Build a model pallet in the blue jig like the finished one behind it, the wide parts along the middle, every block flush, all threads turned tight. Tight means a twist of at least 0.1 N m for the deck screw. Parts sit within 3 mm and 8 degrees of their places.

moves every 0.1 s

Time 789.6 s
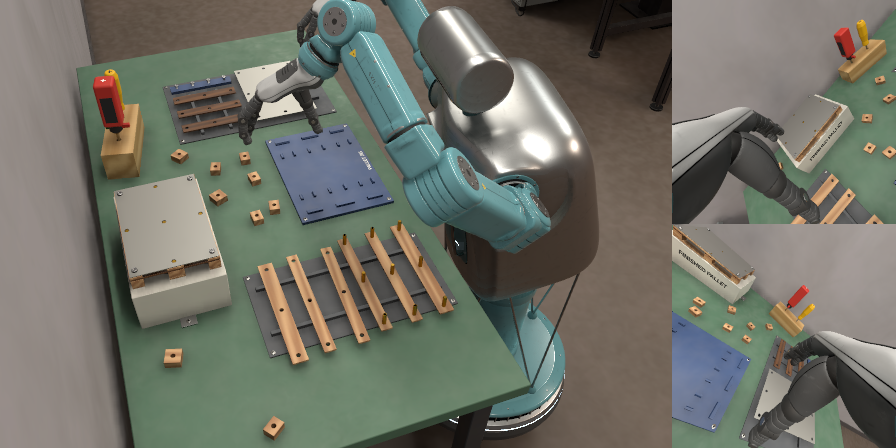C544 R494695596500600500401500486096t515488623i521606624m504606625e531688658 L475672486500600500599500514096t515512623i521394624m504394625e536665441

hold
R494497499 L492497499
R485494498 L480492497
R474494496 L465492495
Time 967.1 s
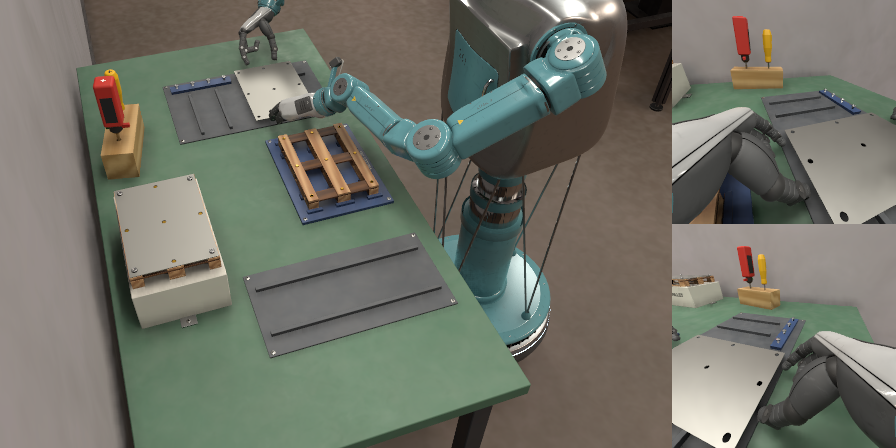C544 R445747667522574437406499466041t516509625i515585626m506544574e523687705 L468748601477574563594501533042t515492625i515415626m507456574e546709519

R501507496e503507500 L498507505
R502505495 L499504504
R502503496 L499503504
R501501496 L499501504e498496504
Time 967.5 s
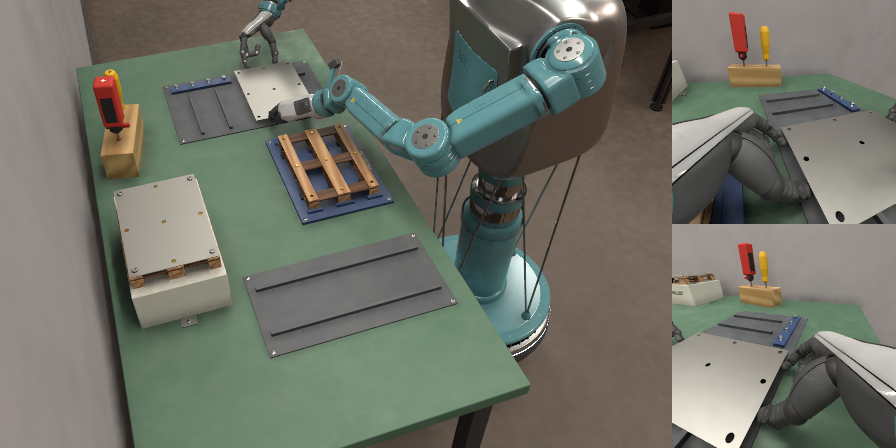C544 R446749665522574437406499466041t516509625i515585626m506544574e523689705 L468749603477574563594501533042t515492625i515415626m507456574e546710522

R502501496 L498501504
R501501496e503504501 L498501503
R501502497 L499502503i500501500
R501502497 Lm500500499
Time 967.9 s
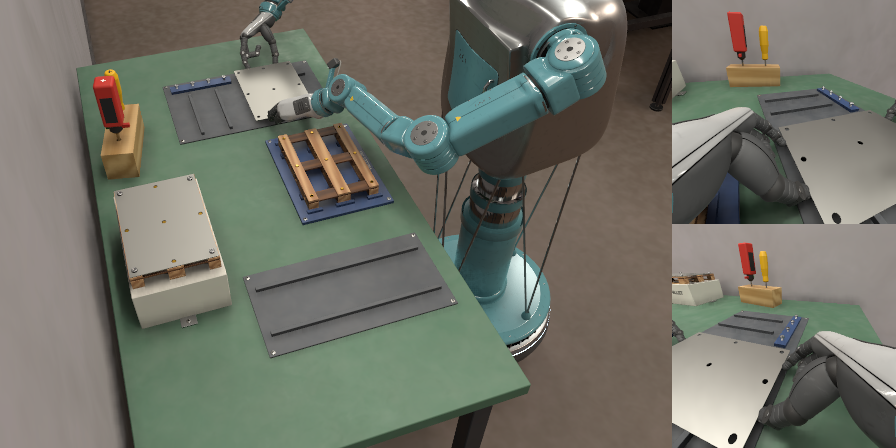C544 R446749665522575437406499467041t515509625i515586625m506544574e524690705 L467749604477574563594501533042t515492625i515415626m507456574e545709523

hold
Rt500499500
Lm500500499
hold
R501500497i500499500 L500500502
R501499497t501499499 L500498502
R501496498 L500495502
R501493498i501500500 L500493502
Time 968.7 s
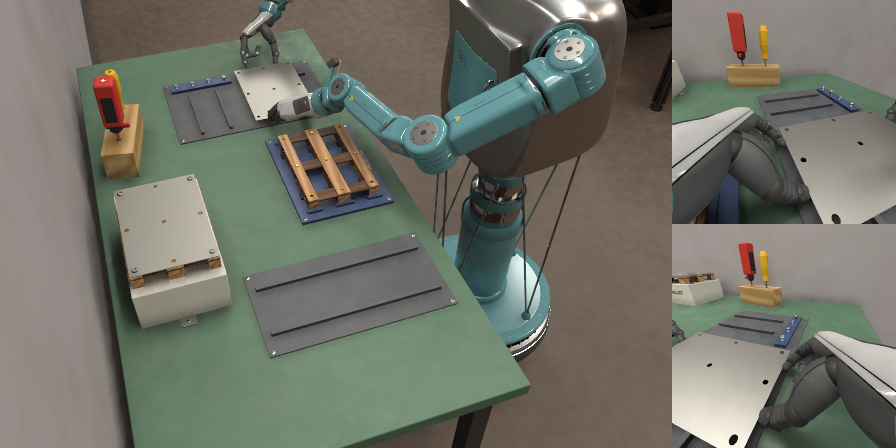C544 R446749665522575437406499467041t514508624i514585625m506544574e525689706 L467749604477574563594501534042t514493625i515415625m507456572e545709523

Rt502500500 L500494502
Ri502500500e502503500
hold
hold
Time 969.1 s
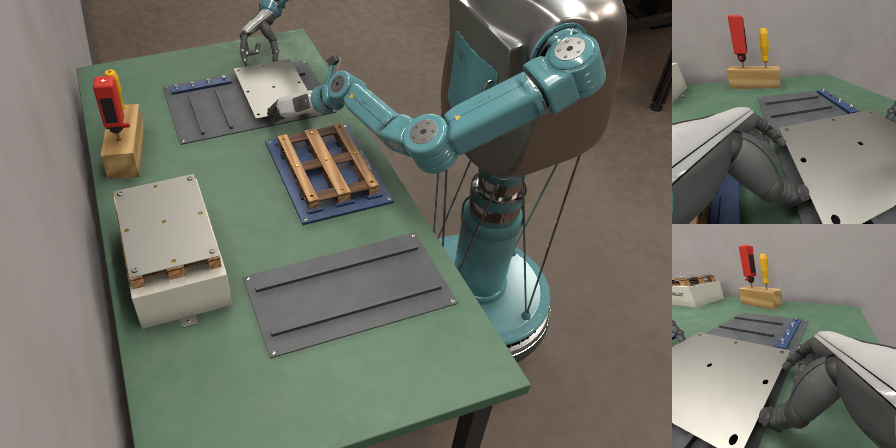C544 R446748665521575437406499467041t514508624i515585625m506544574e525690706 L467748604477574563594501534042t513493625i515415625m507456572e545708523

hold
R501499497t502500501 L500499503
R501499496499500500500 L500499504
hold
Rt503500500
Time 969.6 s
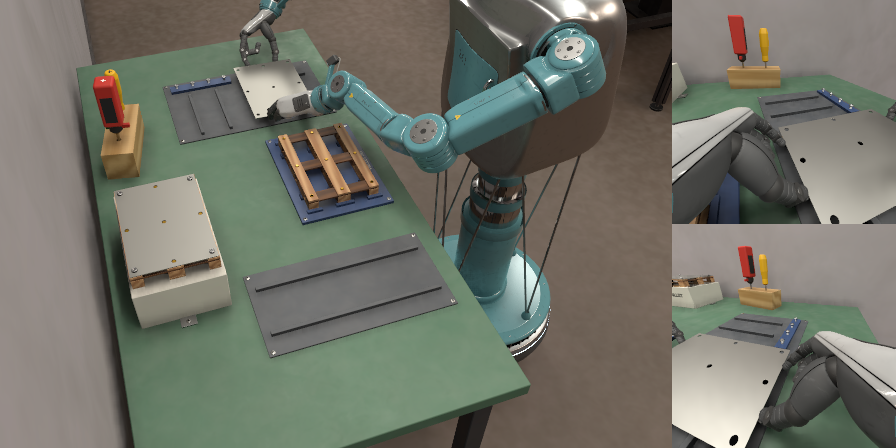C544 R446747665521575437405499467041t514508624i515585625m506544574e525689706 L467748604476574563594501534042t512492625i514415625m507456572e545708523

hold
hold
R502492496t504500500 L501490503
R503484495 L501482502
R506479487i502499501 L505478494
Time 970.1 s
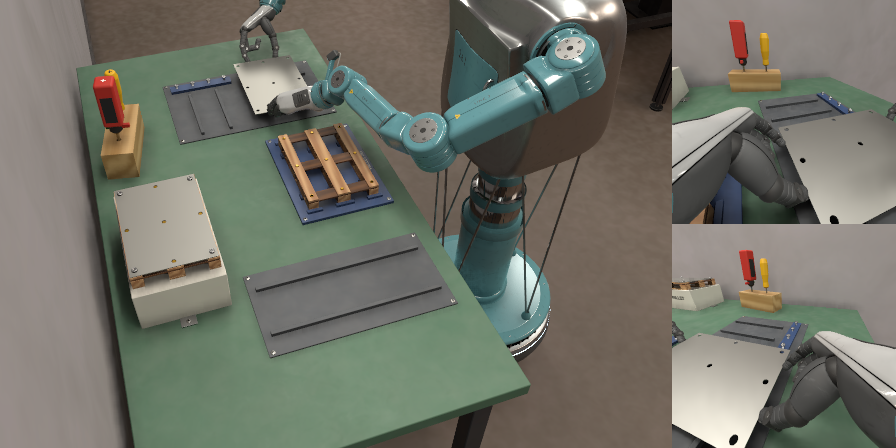C544 R447743664521575437405499467041t514508624i515585625m506544574e526688707 L467743603476574563594501534042t512492625i514415625m507456572e544707522

R509480478 L509479485
R513487469t505501501 L512486476e505494471
R516495464 L514493471e509496467
R517500462t503501500i501500500 L516498469e513499465
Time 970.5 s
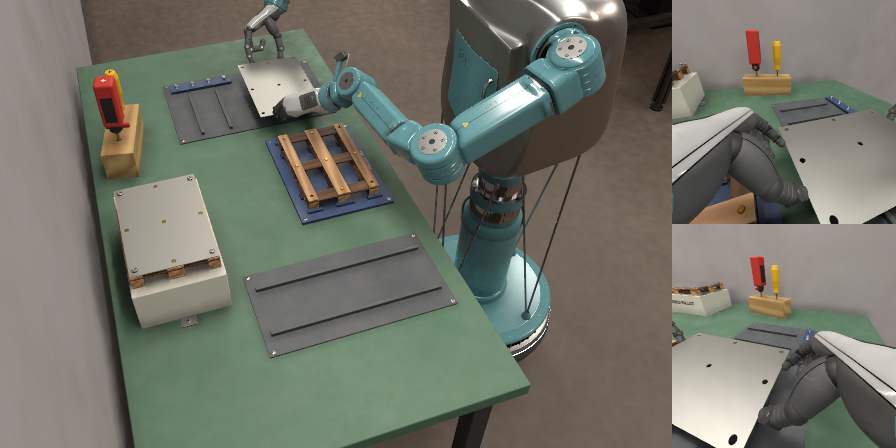C544 R452739652521575437406498467041t515508625i515585626m506544574e530684710 L472739592476574563594501534042t512492625i514415625m507456572e546705510

R517500461t501501500i500500499m500500499 L517499468
R517499461 L516499468
R518499462500500499500t501501500m500500498 L516499468
R517500462i501499501 L516499468e519496469
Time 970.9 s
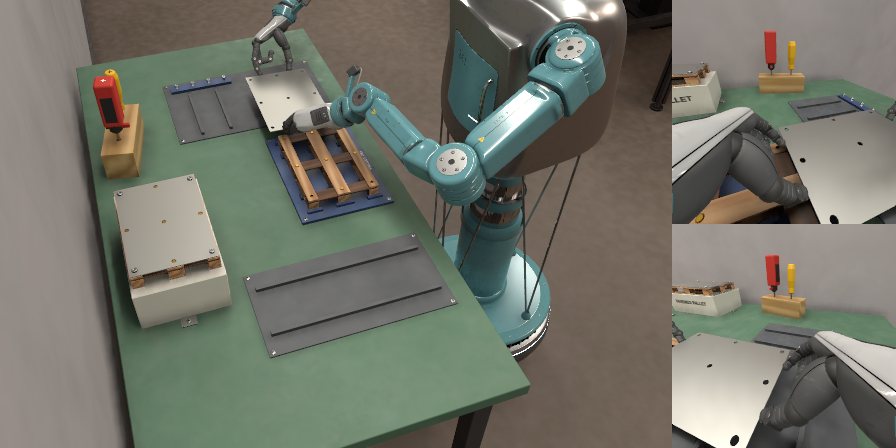C544 R458739638521575437405499468041t513509624i515586625m506544573e530683711 L479739577476574563594501534042t512492625i514415625m507456572e554706496

R517500462 L516499468e520494470
R517499462 L516499467e522493471
R518499462 L516499467
R517499461 L516499467
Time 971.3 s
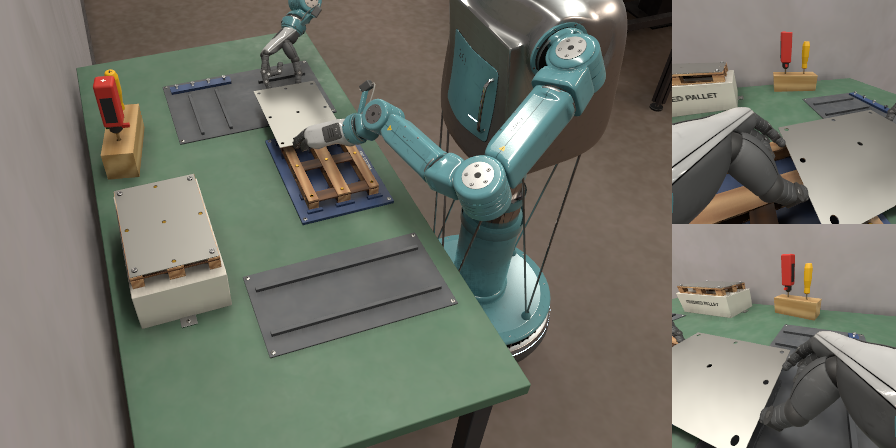C544 R465739623521575437405499468041t513509624i514585626m506544572e528683710 L486739562476574563594501534042t513492625i514415625m507456572e563703484

R517500462t502501500 L516499468
R517500462 L516499468
R517500462i501499500 L516499468e526488477
R517499462 L516499467
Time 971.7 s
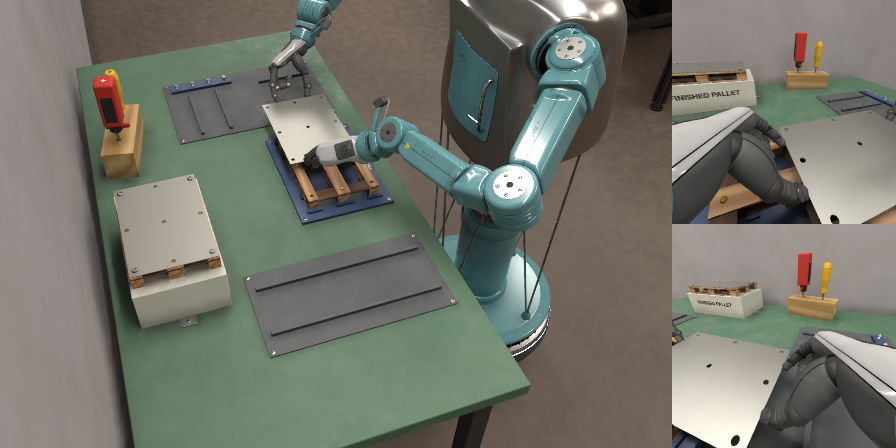C544 R471739608521575437405499468040t513509624i514585626m506544572e524686706 L492739548476574563594501534042t513492625i514415625m507456572e575700473

R517499462e486511485 L516499467
R517499462 L516499467500501500500
R517499462 L516499468
R517499464 L515500469
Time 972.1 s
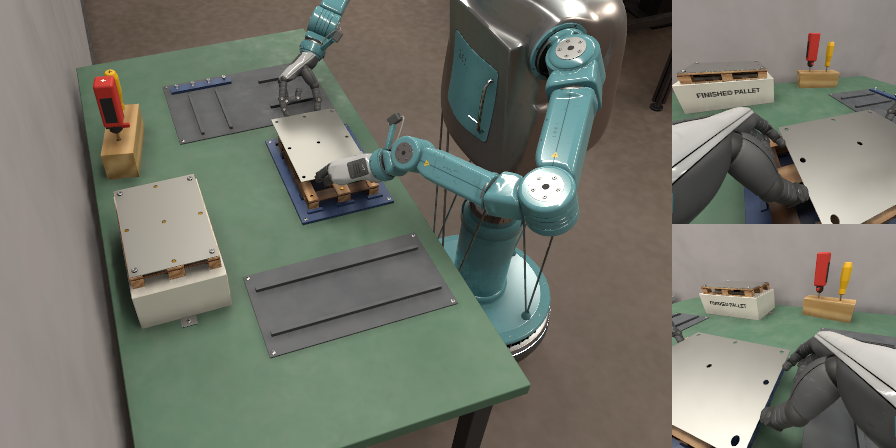C544 R478739593521575437405499468040t513509624i514585625m506544572e519691700 L499739533476574563594501534042t513492625i514415625m507456572e587694465

R515500467 L514501472
R511505475 L510505481
R507509485 L505508491
R504507493 L502507498
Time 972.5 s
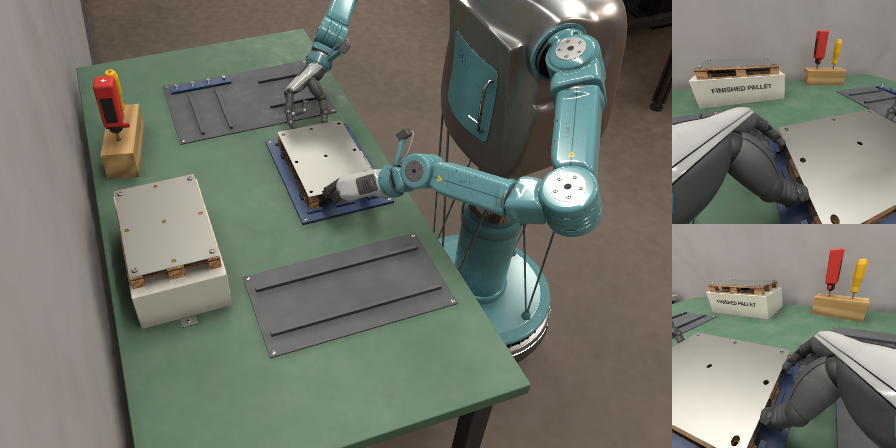C544 R481742586521575437405499468040t513509624i514585625m506544572e516698694 L502742525477574563594501534042t513492625i514415625m507456572e595691462

Rt503500500
R502500497m500500501
hold
hold
R501501498 L500499503501501499500
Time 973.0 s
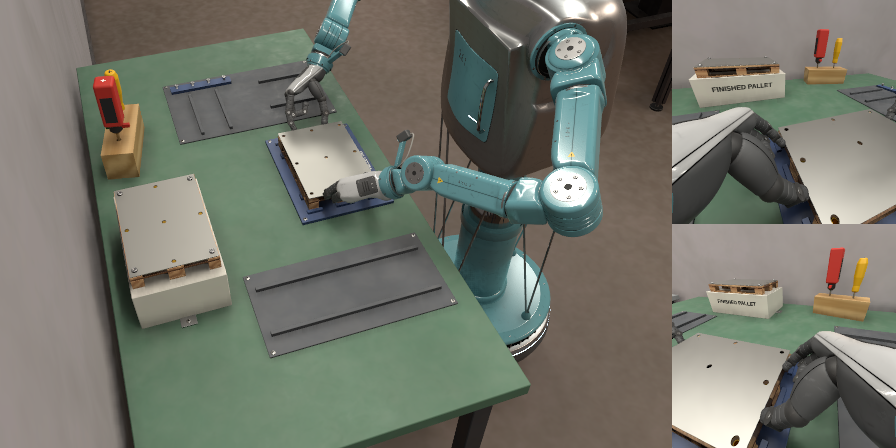C544 R481742585521575437405499468040t513509624i514585625m506544573e516698693 L502742525477574563594501534042t513492625i514415625m507456572e595692462

R502502498499500498500 L500500503
R502502498
R501501499 L500501503
R501502499500499500500 L500502502
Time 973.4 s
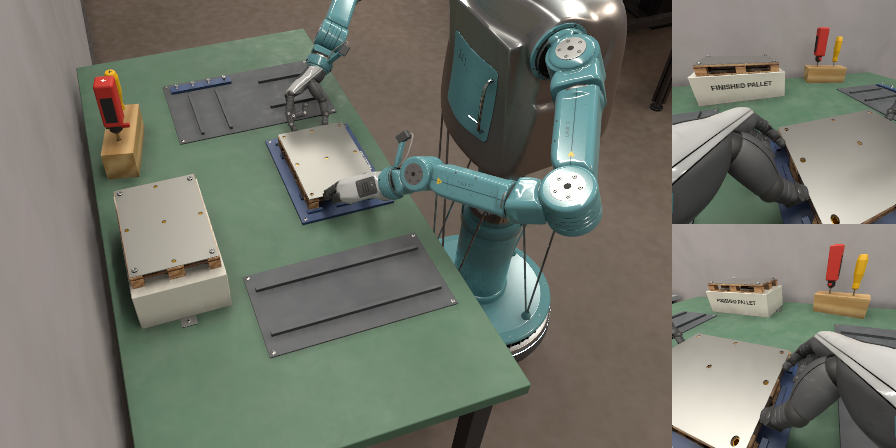C544 R481743586522574436405501468040t513509624i514585625m506544573e516699693 L502743525478574563594500533042t513492625i514415625m507456572e595691462

R501503500 L500502502
L500501501
hold
hold
R500500501 L501499500
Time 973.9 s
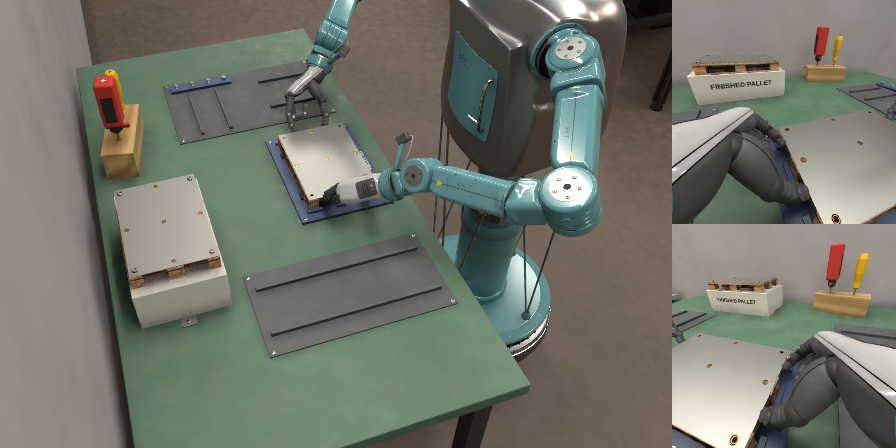C544 R481743586522574437405500467040t514509624i515585625m506544573e516699693 L502743525478574563594500533042t514492625i515415625m507456572e595692463

R499500503t501499500i500501500 L502499497t502500500i501499500m500500501
R498500506t501498500i500502500m500500501 L503500494t501501500i500498500m500500502
R497500508 L503500492
R497498508 L502497492i500498500
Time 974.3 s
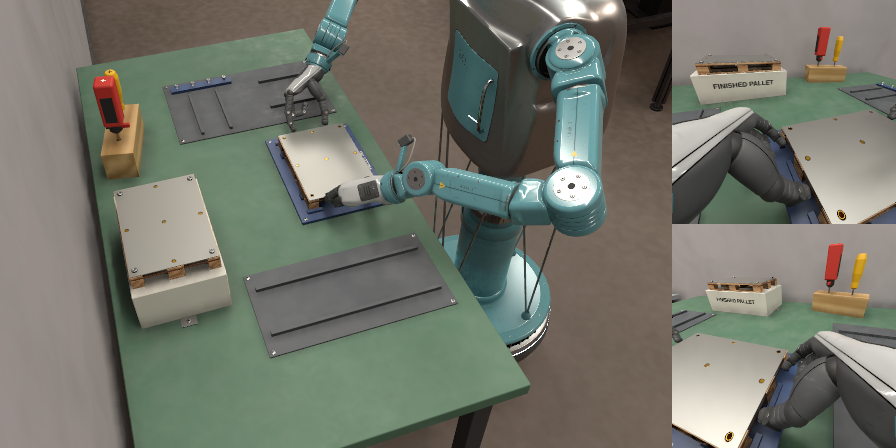C544 R481743588523574437406501467042t515508624i515587626m506544574e517697695 L503743523478574563594500533043t515493625i515414626m507456574e597691462

R497495507t500499500 L502495494
R498492504 L502492497
R499490502 L501490498e500490498
R500493501
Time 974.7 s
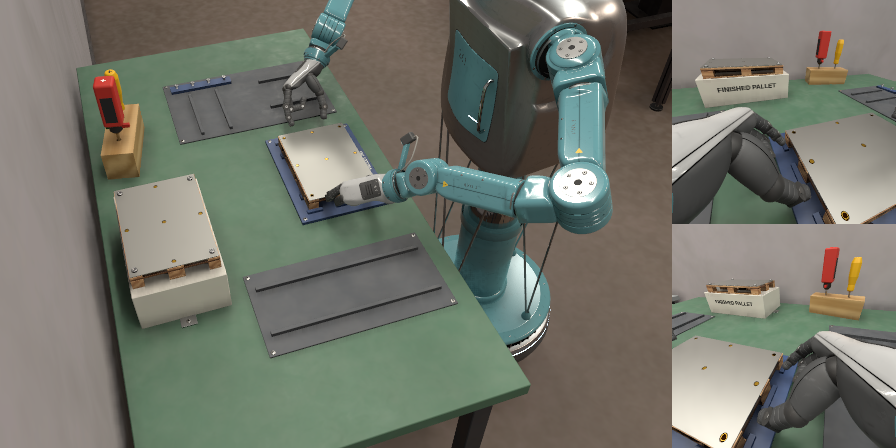C544 R480740590522574437406501467043t515507624i515587626m506544574e517695696 L504740521478574563594500533044t515493625i515413626m507456574e598688461

hold
L500500500
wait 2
Rt500498500i501503500m500500504
Rt500492501i504509501m499505523
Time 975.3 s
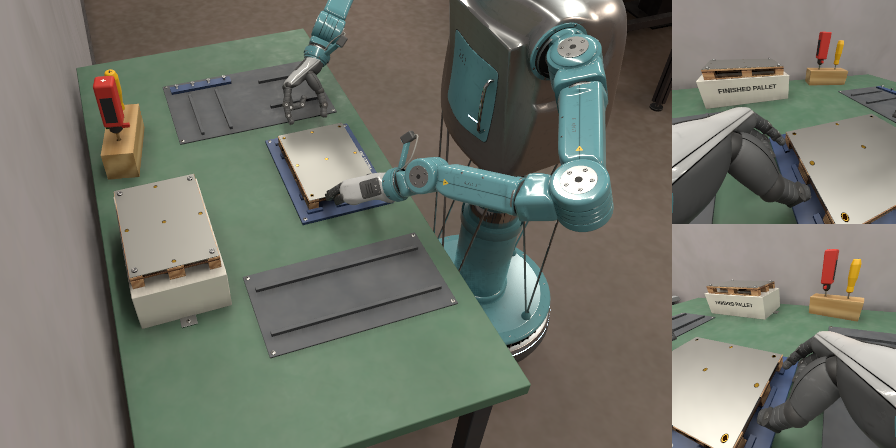C544 R480740590522574437406501467045t515506624i516589626m506543577e517695697 L504739521478574563594500533044t515493625i515413626m507456574e598687461

Rt500486500i506515500m499526543
Rt500484498i506514498m500552544
Ri505509498m501555526
Rm501534507
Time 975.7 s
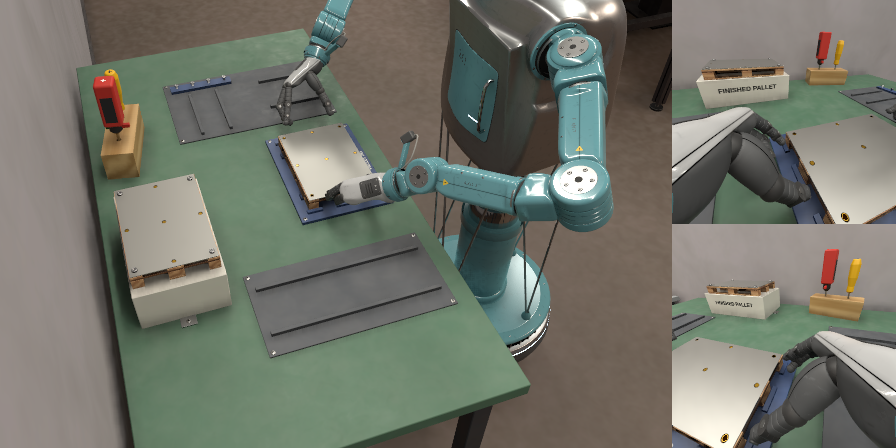C544 R480740590522574437406501467095t515489623i523603625m506596626e517695697 L504739521478574563594500533044t515493625i515413626m507456574e598687461

Rm501518500
hold
hold
Rm500501500
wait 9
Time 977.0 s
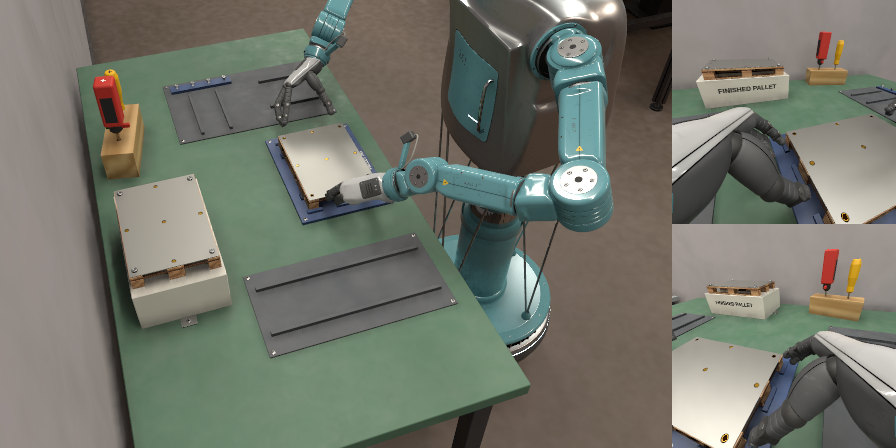C544 R480740590522574437406501467096t515488623i523606624m506606625e517695697 L504740521478574563594500533044t515493625i515413626m507456574e598687461

R496496503501500500500t500512502i500494501m500494500
R492492507502499501500t500518502i500489501m500489500
R487491512503498501500t500517501i500488500m500488500
R484493516504497502500t500513500i501489500m500488500
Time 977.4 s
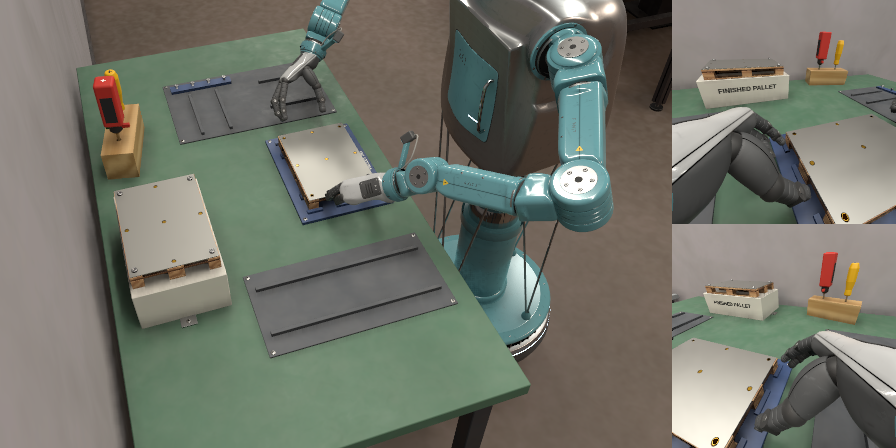C544 R477737593523576439406501466077t515503624i523595625m506597625e517692698 L504739521478574563594500533044t515493625i515413626m507456574e598687461

R480495520505497502500t500512500i501488500m500488500
R478496521506496502500t500514500i500487500m500488500
R476496523507495503500t500513500i500488500m500488500e498486502
R475497524508494504500t500510500i500488500m500488500e497488500
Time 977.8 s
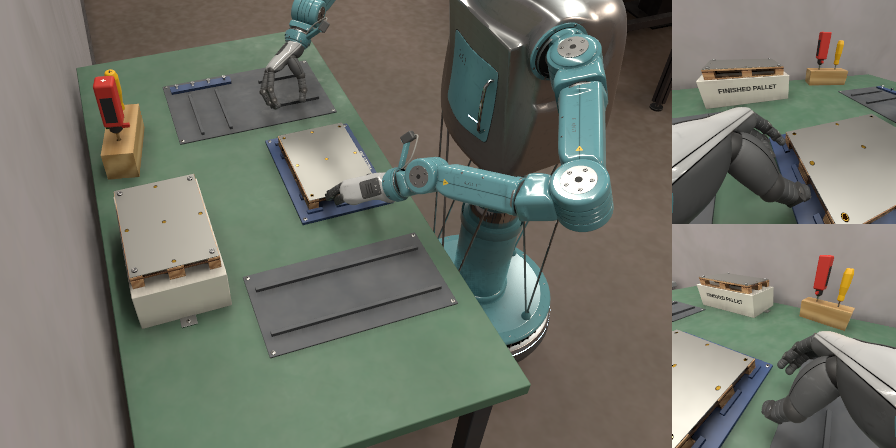C544 R468736602523582447408501460047t515519624i524580625m506582625e517686699 L504739521478574563594500533044t515493625i515413626m507456574e598687461

R475498524509494505500t500508500i500488500m500488500
R475498523510494505500t500502500i500495500m500490500
R475498523510494505500t500502500i500495500m500495500
R475498523510493505500i500499500m500499500
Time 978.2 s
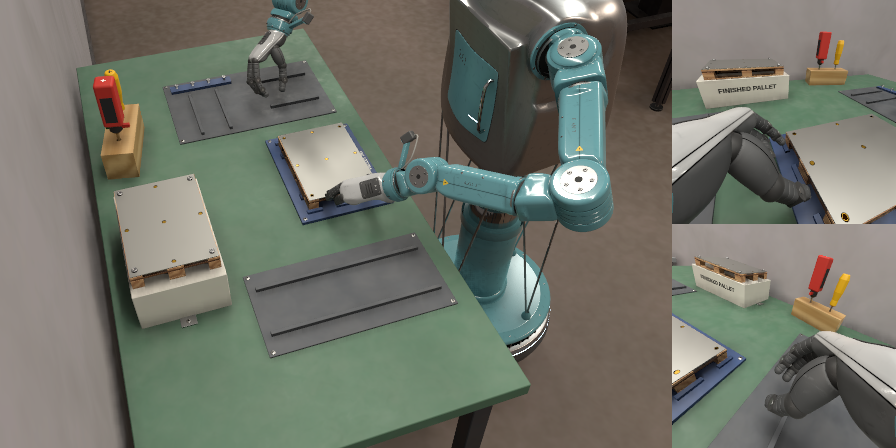C544 R457735613521589461412500453030t515525624i524570625m506569625e515684698 L504740521478574563594500533044t515493625i515413626m507456574e598687461

R476500524510493506500t501506499i499496499m500499499
R475500524509493506500t500501500i500499500m500499500
R475500524509494506500t501505499i500497499m500497499
R476500523509494507500t500498500i500500501m500499500
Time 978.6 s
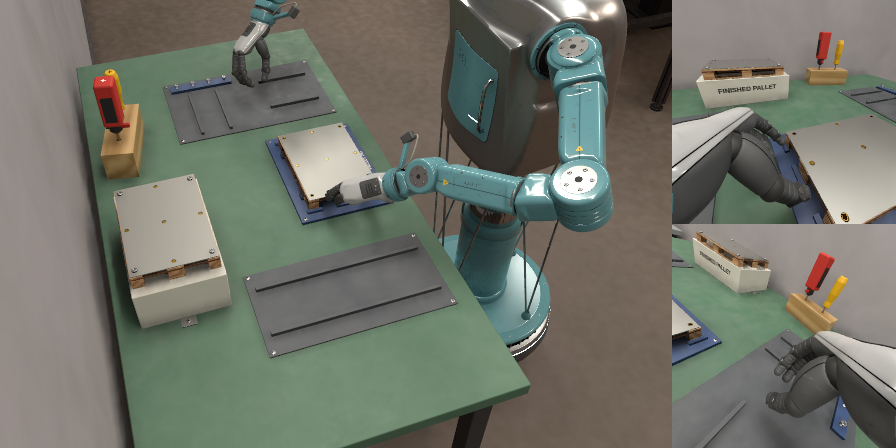C544 R447735623517595475417500444024t515528624i524567625m506568625e513683696 L504740521478574563594500533044t515493625i515413626m507456574e598687461

R476501524509494507500
R476501524509493507500
R476502523508494506500
R476503523507495506500e492497491
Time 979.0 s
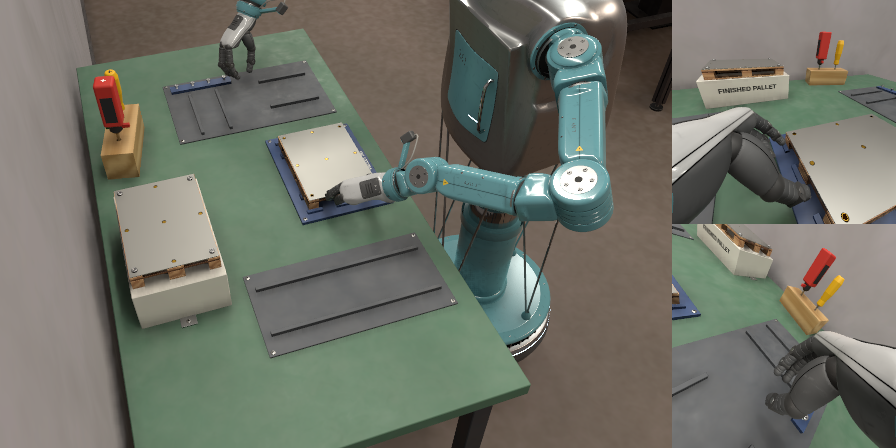C544 R436736634510599488423500437026t515526624i523567626m506567625e510683693 L504739521478574563594500533044t515493625i515413626m507456574e598687461

R478504522506495506500
R480505521506496505500
R483507517504497504500
R485508515503498503500
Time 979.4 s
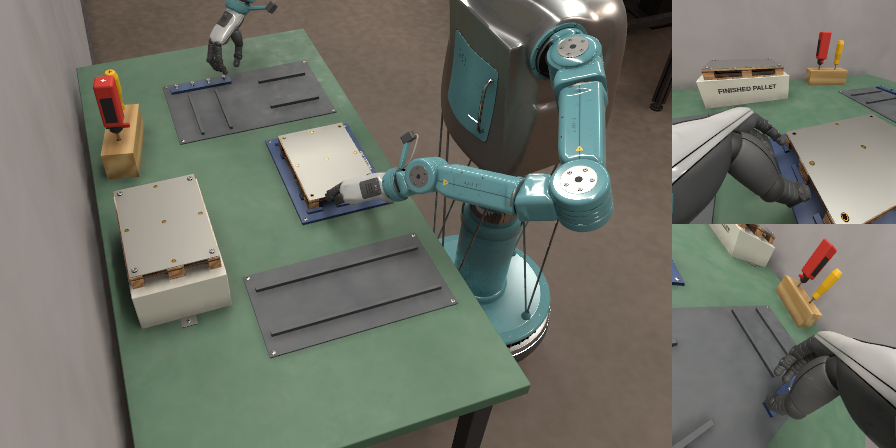C544 R427738643503600496427500432026t515526624i523567626m506567625e508683689 L504739521478574563594500533044t515493625i515413626m507456574e598687461

R488510512503498503500
R491511509503498502500
R495511505
R498510502
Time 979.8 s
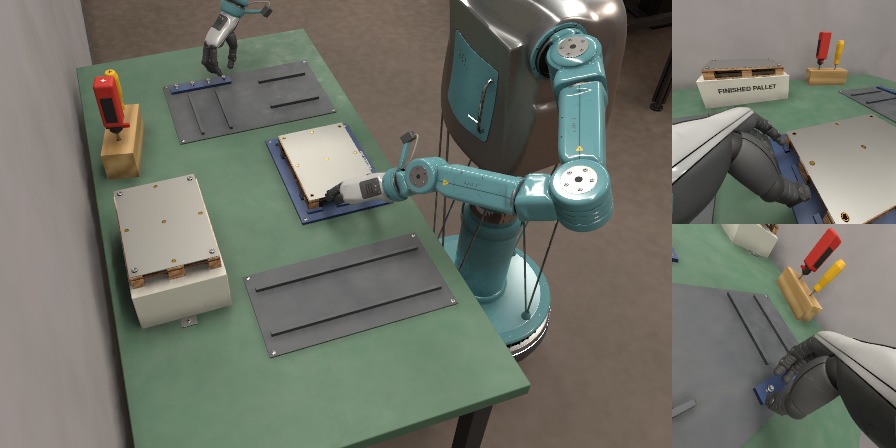C544 R423742647501600500429500430026t515526624i523567626m506567625e506685686 L504740521478574563594500533044t515493625i515413626m507456574e598687461

R499506500500500501500
hold
R500501500
hold
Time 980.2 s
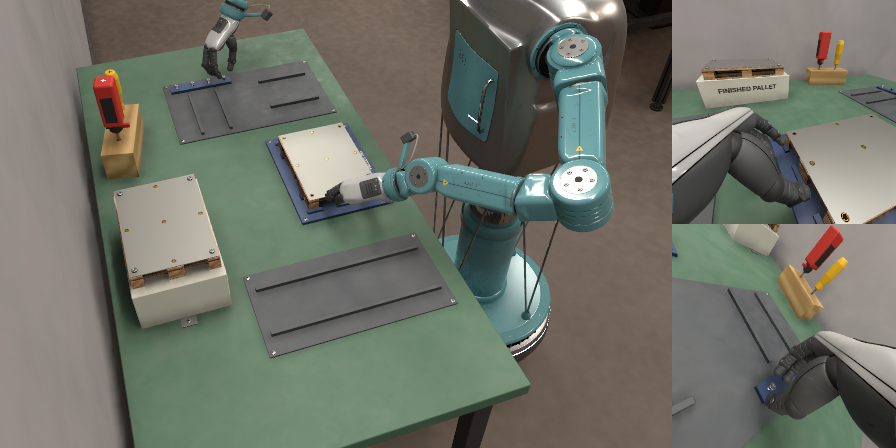C544 R423744647500600500429500430026t515526624i523567626m506567625e506686686 L504739521478574563594500533044t515493625i515413626m507456574e598687461

R500501500t500502500i500495499m500498500
R500505499t500504500i500493499m500496500
R500510498
R500509499t500503500i500496500m500496500
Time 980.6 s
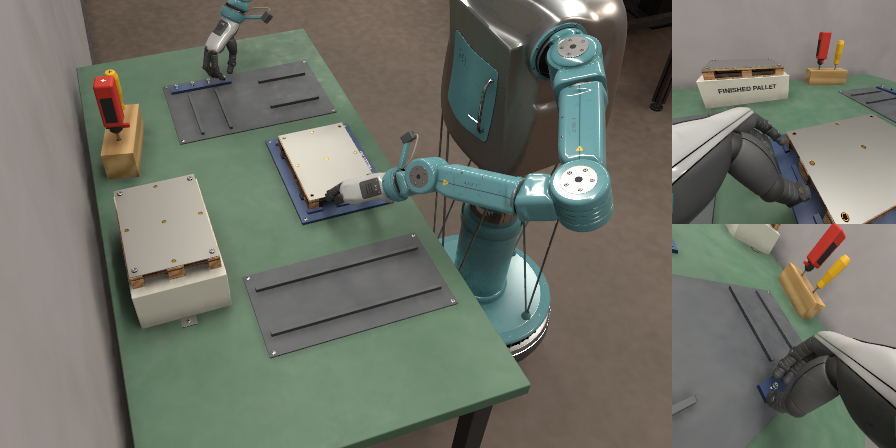C544 R423746647500600500429500430018t515529624i524561625m506564625e506687685 L504739521478574563594500533044t515493625i515413626m507456574e598687461

R500504500t500503500i500496500m500496500
R500501500t500503500i500496500m500496500
Rt500503500i500496500m500496500
Rt500504500i500496500m500496500
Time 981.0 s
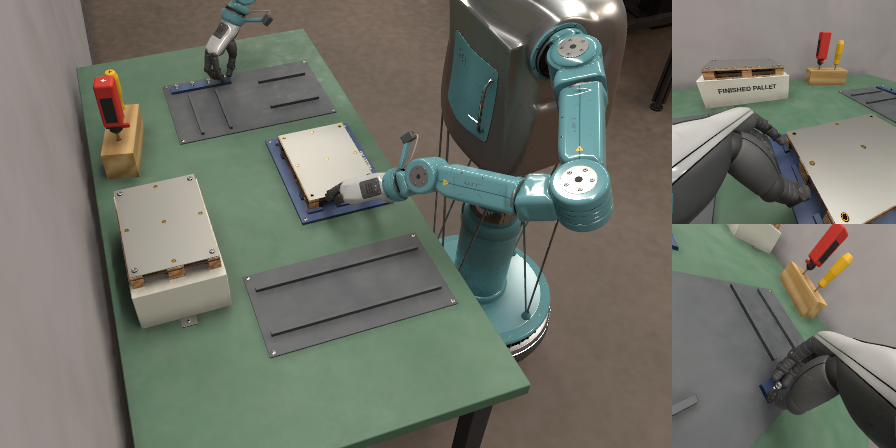C544 R423747647500600500429500430010t515532624i524557625m506559625e506688685 L504739521478574563594500533044t515493625i515413626m507456574e598687461

Ri500496500m500496500
Rt500504500i500495500m500496500
Rt500504500m500496500
Rt500501500i500499500m501500500
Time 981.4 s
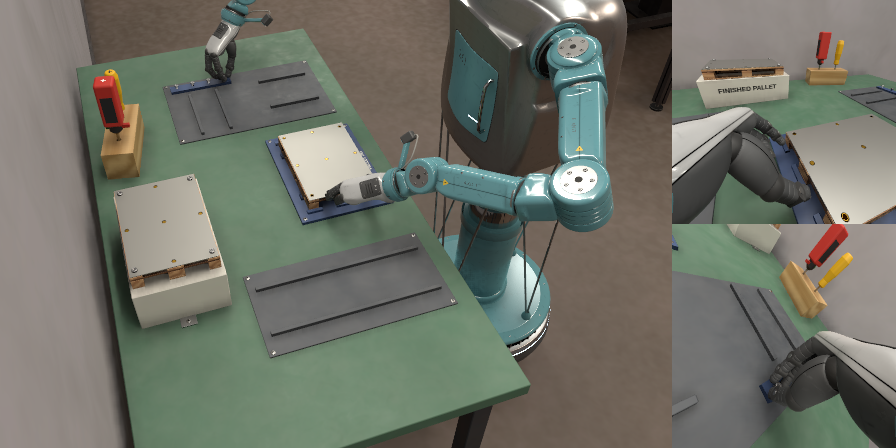C544 R423747647500600500429500430004t516535624i524553626m506556625e506688685 L504740521478574563594500533044t515493625i515413626m507456574e598687461

Rt500504499i499499499m500499499
Rt500506498i499498499m500498498
Rt500507498i499496499m499495498
hold
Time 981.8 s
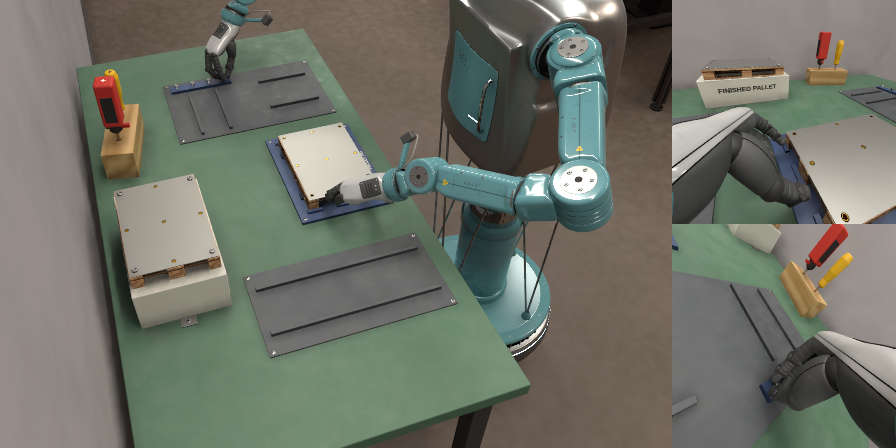C544 R423747647500600500429500430002t515537624i524552626m506556625e506688685 L504740521478574563594500533044t515493625i515413626m507456574e598687461

hold
R499500500
R499499499
R499498499
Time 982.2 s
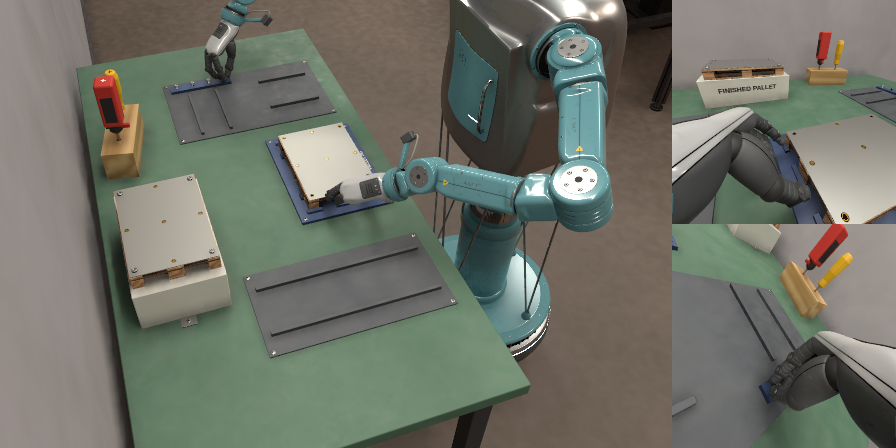C544 R423747646500600500429500430001t515537624i524551626m506555625e506688685 L504740521478574563594500533044t515493625i515413626m507456574e598687461

R500497500
R500494500
R501491499
R505484494
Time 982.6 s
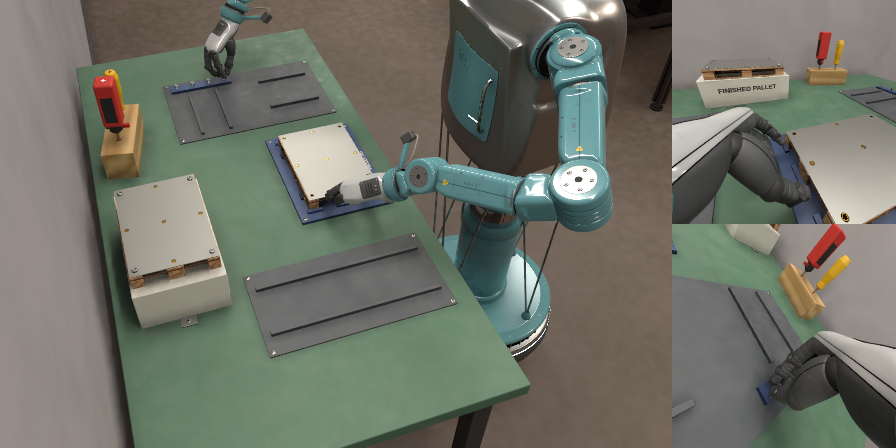C544 R423745646500600500429500430001t516537624i523551625m506555625e506687685 L504740521478574563594500533044t515493625i515413626m507456574e598687461

R511478487
R522478475
R532482463e508487515
R538488456
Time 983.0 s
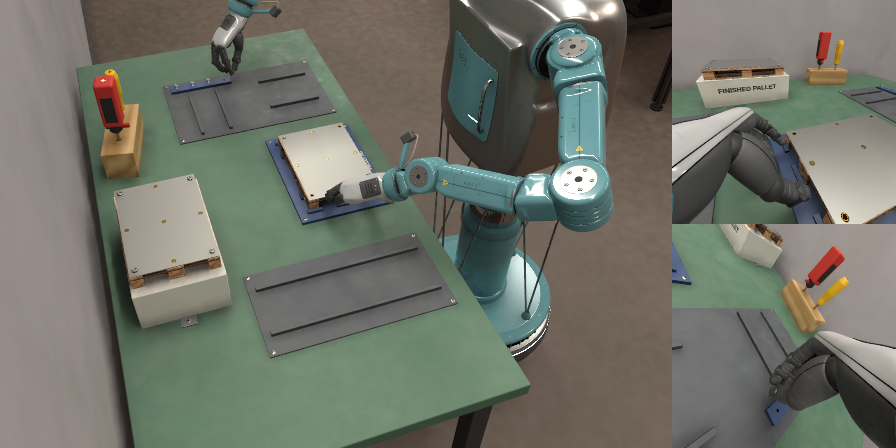C544 R432736636500600500429500430001t516537624i523551625m506555625e509682691 L504739521478574563594500533044t515493625i515413626m507456574e598687461

R540491453
R541494452
R542495453
R542496452
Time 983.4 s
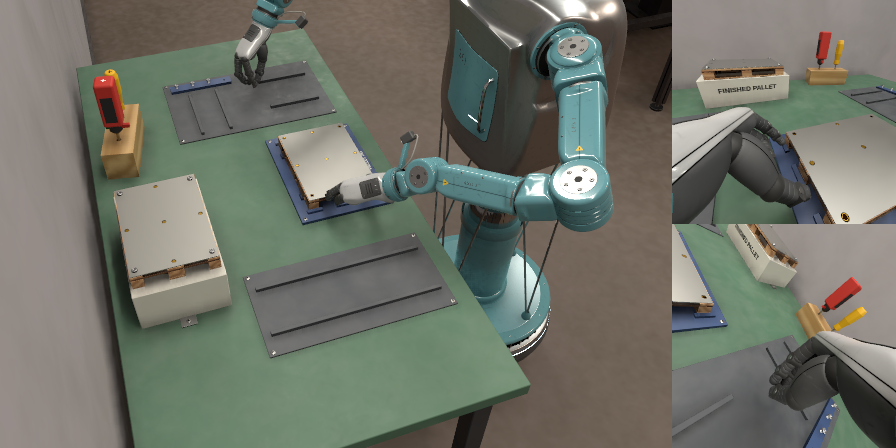C544 R449733616499600500429500430001t516537624i523551625m506555625e509681691 L504740521478574563594500533044t515493625i515413626m507456574e598687461

R542496452e490499485
R541496452
R541496452
R541496452
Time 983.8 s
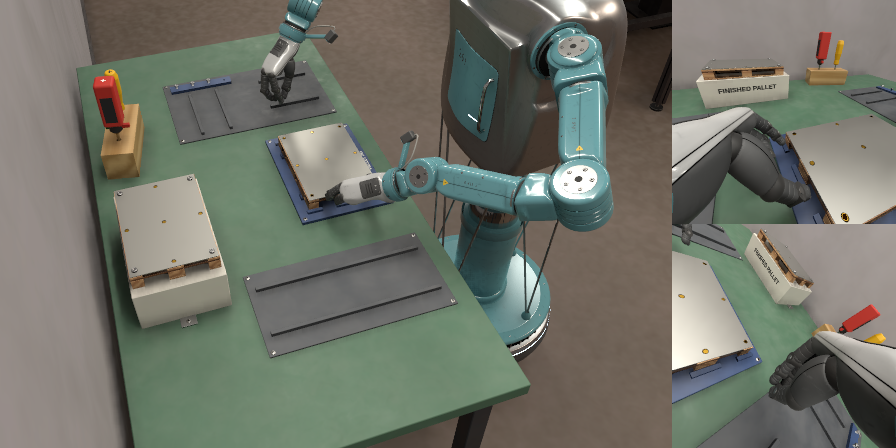C544 R466731596500600500429500430001t516537624i523551625m506555625e504682683 L504739521478574563594500533044t515493625i515413626m507456574e598687461

R541496452
R541496452e484502459
R541496453e485499455
R541496453e488501450
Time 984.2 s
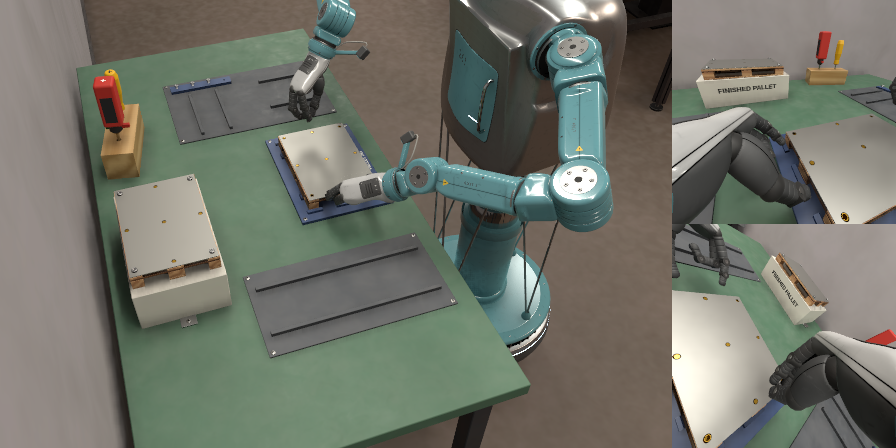C544 R484730576500600500428500430001t516537624i523551625m506555625e498683667 L504740521478574563594500533044t515493625i515413626m507456574e598687461

R541496453
R541497452
R540498452
R540500454
